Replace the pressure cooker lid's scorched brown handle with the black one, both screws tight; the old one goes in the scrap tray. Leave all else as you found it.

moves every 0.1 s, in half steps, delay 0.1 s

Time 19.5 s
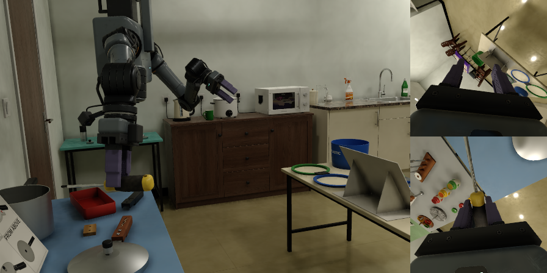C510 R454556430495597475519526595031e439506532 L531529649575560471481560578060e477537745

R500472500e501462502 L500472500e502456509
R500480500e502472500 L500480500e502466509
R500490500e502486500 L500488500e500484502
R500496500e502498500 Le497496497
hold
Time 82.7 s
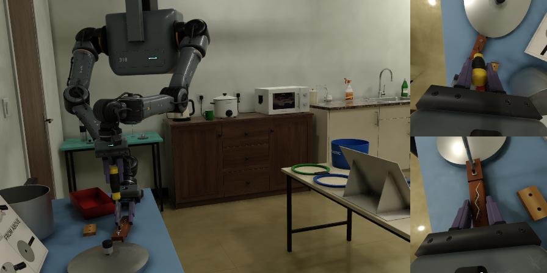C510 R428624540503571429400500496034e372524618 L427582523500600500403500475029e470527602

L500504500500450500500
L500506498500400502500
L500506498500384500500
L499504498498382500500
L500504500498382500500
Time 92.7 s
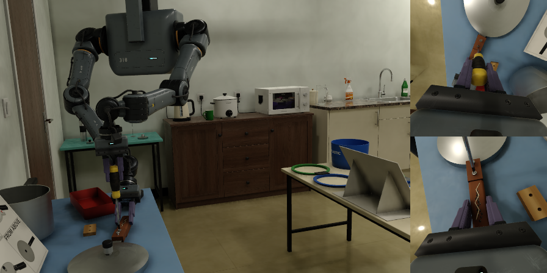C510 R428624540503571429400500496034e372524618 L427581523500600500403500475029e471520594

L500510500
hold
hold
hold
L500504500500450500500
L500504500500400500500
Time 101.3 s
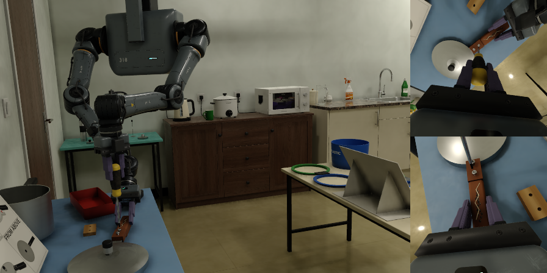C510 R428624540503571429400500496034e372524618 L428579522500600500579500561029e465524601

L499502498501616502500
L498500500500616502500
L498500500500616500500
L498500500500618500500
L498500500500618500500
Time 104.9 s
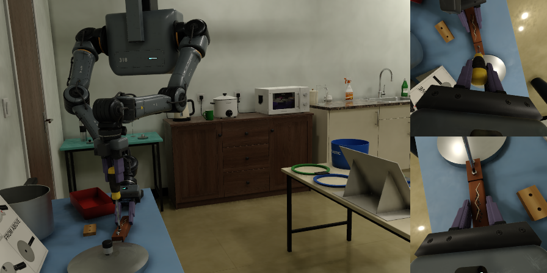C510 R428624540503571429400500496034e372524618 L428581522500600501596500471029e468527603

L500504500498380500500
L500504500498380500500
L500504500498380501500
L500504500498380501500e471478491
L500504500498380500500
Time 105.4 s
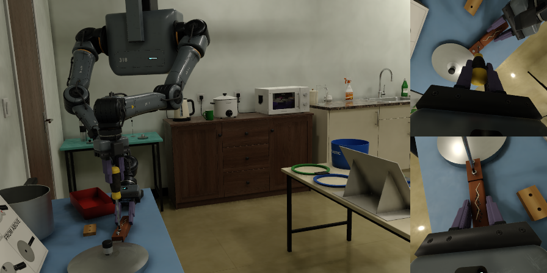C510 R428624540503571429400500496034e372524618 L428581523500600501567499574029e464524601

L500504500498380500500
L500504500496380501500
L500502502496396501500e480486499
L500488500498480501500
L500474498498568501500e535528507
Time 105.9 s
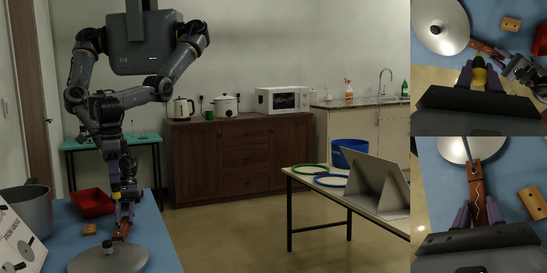C510 R428624540503571429400500496034e372524618 L428581523500600501467499594029e456515598

L502482499500608500500
L504500501502616500500
L502506499502618500500
L500506498500618502500
L499504498500616502500
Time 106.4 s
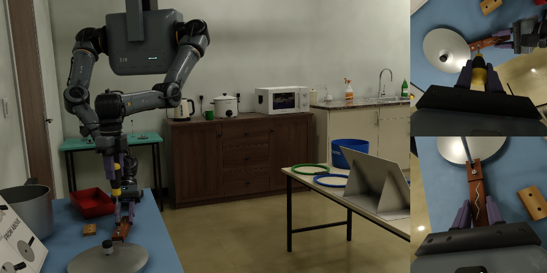C510 R428624540503571429400500496034e372524618 L428579522501600501554499584029e464523600

L498502500500616500500
L499500498500616500500
L498502500500616500500
L498500500500616502500
L498500500501616502500
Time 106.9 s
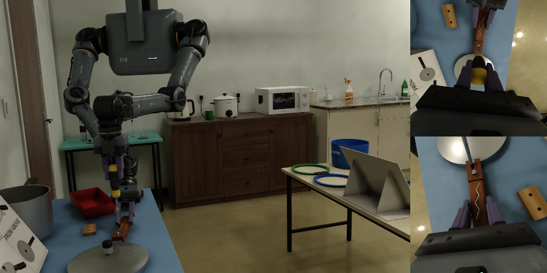C510 R428624540503571429400500496034e372524618 L428579522501600500599499488029e468526603

L498500501500616500500
L498500501500618500500
L500500502500618500500
L500500502500616500500
L498498501500616500500
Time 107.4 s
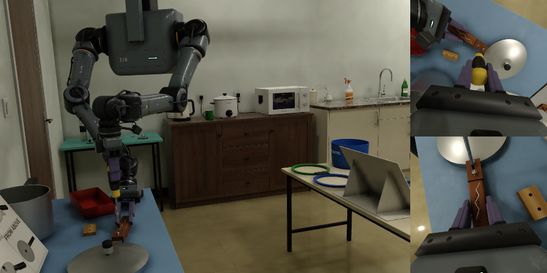C510 R428624540503571429400500496034e372524618 L427580522500600500532500405029e469527602

L500498502500616500500
L500500502500616500500
L501500502502616500500
L502498500502618500500
L502500500500610500500
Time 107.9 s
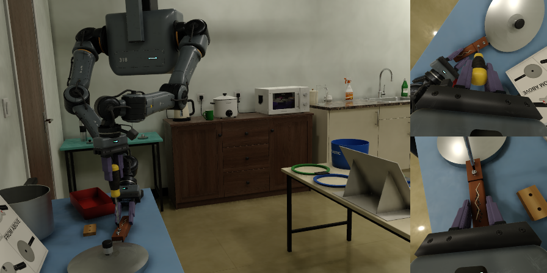C510 R428624540503571429400500496034e372524618 L427580523500600500429500430029e470523598

L502502500500566500500
L500504500500522500500
L500510500
L500512500
L500508500
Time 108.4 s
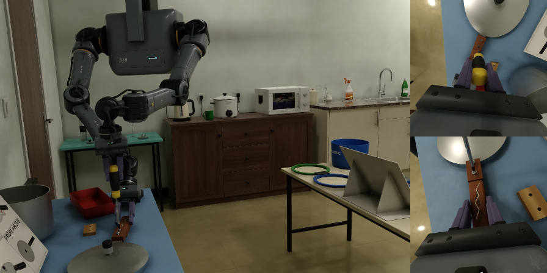C510 R428624540503571429400500496034e372524618 L427581523500600500403500476029e471519593

hold
hold
hold
L500504500500450500500
L500504498500400500500
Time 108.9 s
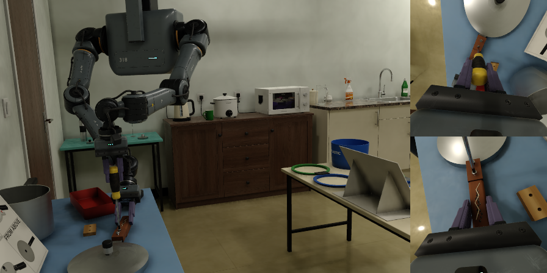C510 R428624540503571429400500496034e372524618 L427581523500600500404500471029e471519593

L500504498498382500500
L500504498498380501500
L500504498498380501500
L500504498498380501500
L500504498498380501500
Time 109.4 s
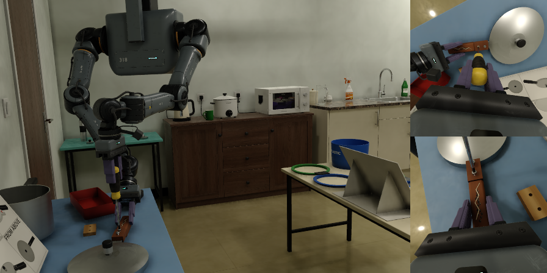C510 R428624540503571429400500496034e372524618 L427581522501600501482501402029e470524599

L500504498498380501500
L502504500498380501500
L502504500498380501500
L500504500498380500500
L500504500498380500500
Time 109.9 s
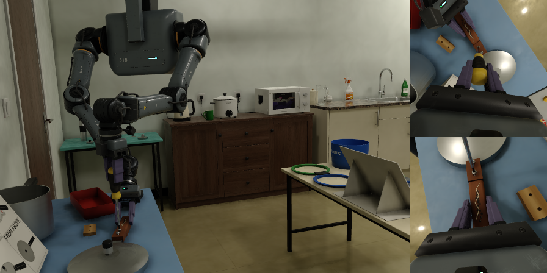C510 R428624540503571429400500496034e372524618 L428581522500600501581501442029e469527603

L500504500498380500500
L500504500498380500500
L500504500498380500500
L502504500498380501500
L502504500496380501500
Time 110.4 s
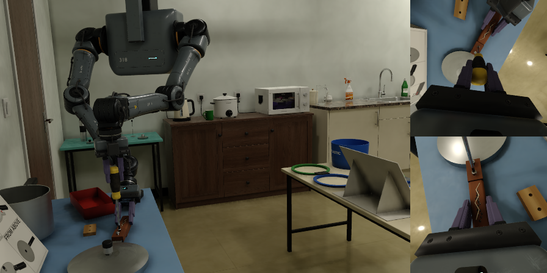C510 R428624540503571429400500496034e372524618 L428581522500600501588499548029e466525602

L500504500496380499500
L500504500498380500500e466472488
L500504500498380500500
L500504500498380500500
L500502500498396501500e478482497
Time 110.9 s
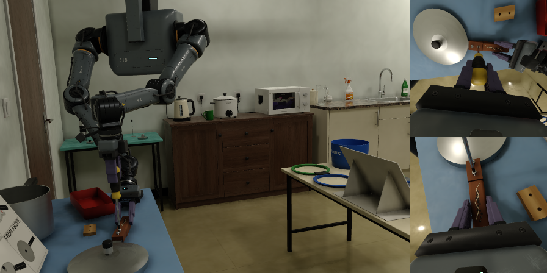C510 R428624540503571429400500496034e372524618 L428581523501600501495499600029e458518599

L500488500498480501500e511512505
L500474500498570501500e537532509
L502482500500610502500
L502500499500616500500
L502506499500616500500
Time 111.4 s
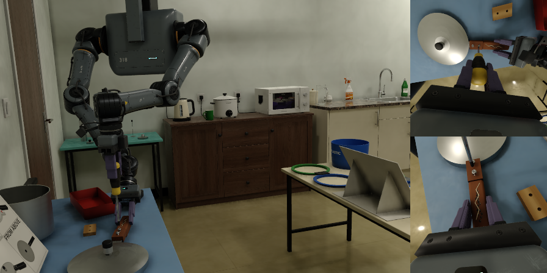C510 R428624540503571429400500496034e372524618 L428578522500600500523500597029e462520599

L500504498500616500500
L499504498500616502500
L498502500502618500500
L500502500502616500500
L499500498500616500500
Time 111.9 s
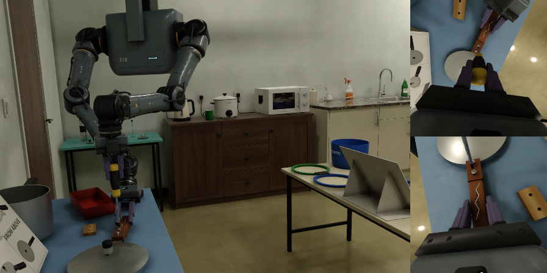C510 R428624540503571429400500496034e372524618 L428579522501600500598499521029e467526602

L498500500500616502500
L498500500500616502500
L498502501500618500500
L498500501500618500500
L498500501500616500500
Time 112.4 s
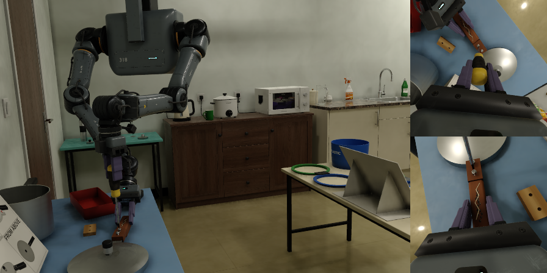C510 R428624540503571429400500496034e372524618 L427579522500600500561500421029e469527603

L500500502500616500500
L500498502500616500500
L500498500500616500500
L500500500502616500500
L501500502502618500500
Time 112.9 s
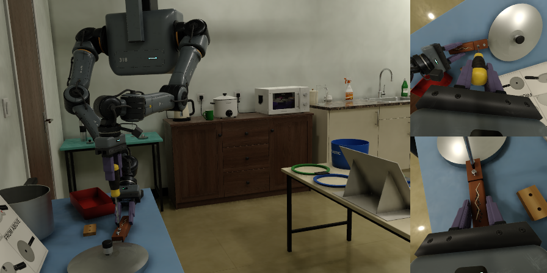C510 R428624540503571429400500496034e372524618 L427579523500600500456500410029e469525600

L502498500500618500500
L502500500500608500500
L502502500500566500500
L500504500500522500500
L500510502
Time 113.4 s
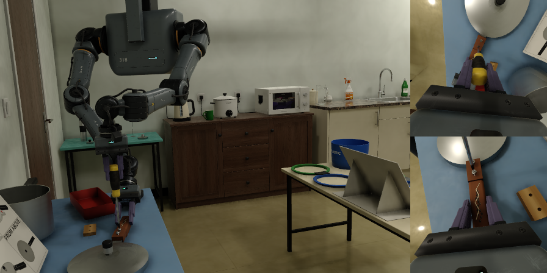C510 R428624540503571429400500496034e372524618 L428580523500600500403500475029e471519593

L500512500
hold
L500504500
hold
hold
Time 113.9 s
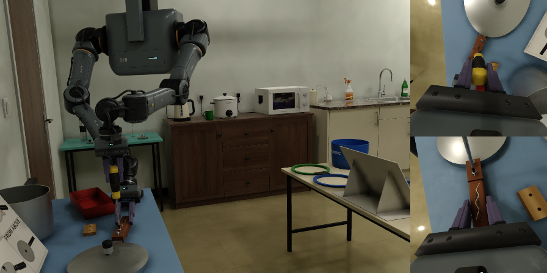C510 R428624540503571429400500496034e372524618 L427581523500600500403500475029e471519593

L500504500500454500500
L498504500500408500500
L498504500498390500500
L498504500498388501500
L500504498500388502500
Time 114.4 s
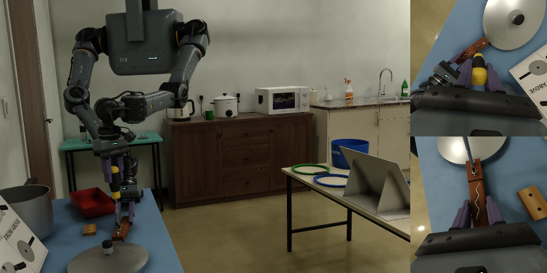C510 R428624540503571429400500496034e372524618 L427581523501600500438501422029e470522597

L500504498500390502500
L500504498498390501500
L498504500498388501500
L500504498498388501500
L500504498498388501500
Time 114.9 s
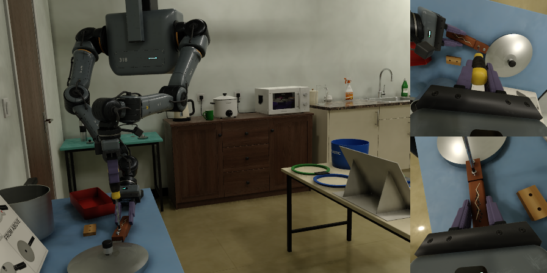C510 R428624540503571429400500496034e372524618 L427581522501600501536501407029e469526601

L500504498498388501500
L500504498496388501500
L500504498496390501500
L500504498496390501500
L502504499498388500500
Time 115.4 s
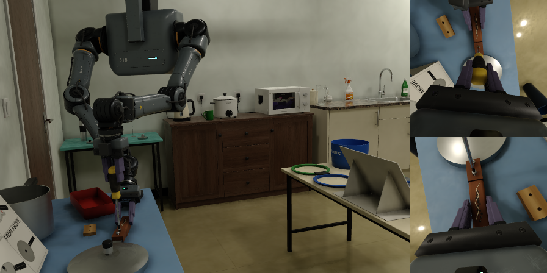C510 R428624540503571429400500496034e372524618 L428581522500600501599500483029e468526602

L502504500498388500500
L502504500496388501500
L502504500496388499500
L502504500498388500500e475482492
L502504500498388500500
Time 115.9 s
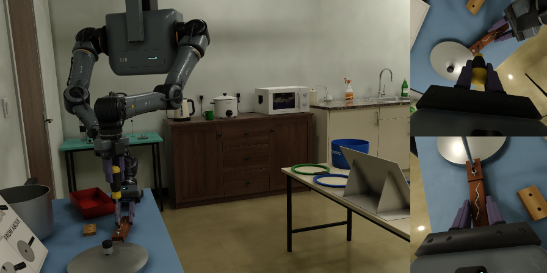C510 R428624540503571429400500496034e372524618 L428581522500600501564499577029e464524601

L501504502496390499500
L501504502496390499500
L500504502498388500500
L500504502498388500500e478482497
L500504502498390500500e495500505
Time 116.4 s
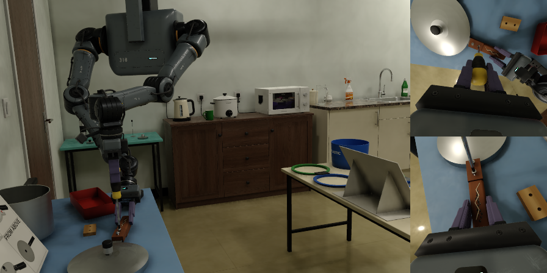C510 R428624540503571429400500496034e372524618 L428581523500600501466499594029e456516598

L500504502498398500500e499504506
L500504502498436500500
L500504502498476500500
L500504500
hold
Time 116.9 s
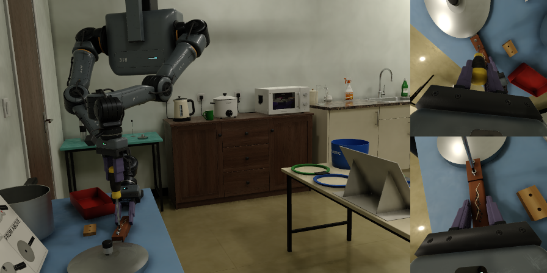C510 R428624540503571429400500496034e372524618 L428581523500600501419500558029e455515598

R500500500500500500514
hold
hold
hold
hold
hold
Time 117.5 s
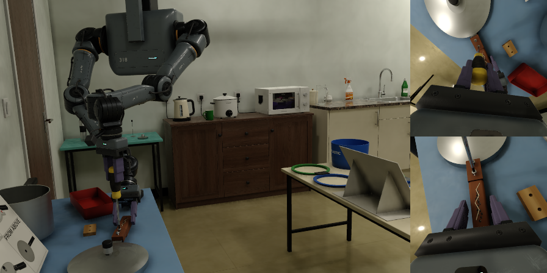C510 R428624540503571429400500496048e372524618 L428581523500600501419500558029e455515598

R500496500500500500478 L500498500
R500468500 L500470498e519514498
R499438496 L501440494496500501500e539516491
R499426479 L502434482487500501500e541518491
R501426463 L501440469479500501500e535518498
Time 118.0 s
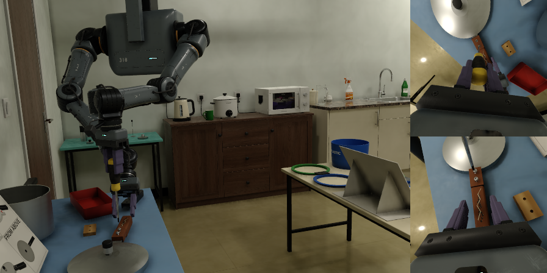C510 R428615539503571429400500496043e366521615 L428572522500600497419502558029e459517597

R502422449 L504440451467500500500e526516502
R502420441 L507430436457500500500
R500436451 L509424430451500500500
R501462469 L508424432451500500500
R500484490 L507432438454500501500
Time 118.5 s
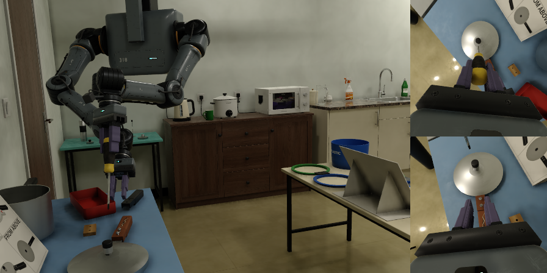C510 R428596527503571429400500496026e361513609 L430554506499592461419522554029e465521598

L505438446461500501500
L503458464471500499500
R500502498 L500478482484500500500
R500502500 L502492492
hold
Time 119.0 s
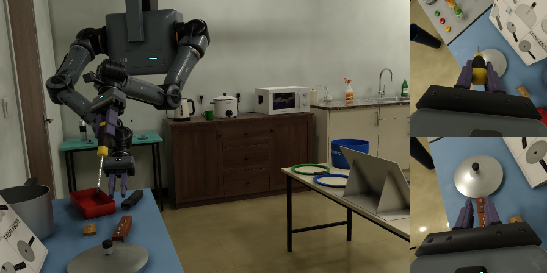C510 R428595526503571429400500496026e361512609 L431542496499579438419535546029e463524602

hold
hold
L500502500
R500510500e502506499 L500510500e505510497
R500526500e502522499 L500524500e505526497
R502540500e502538499 L500540502e502538500
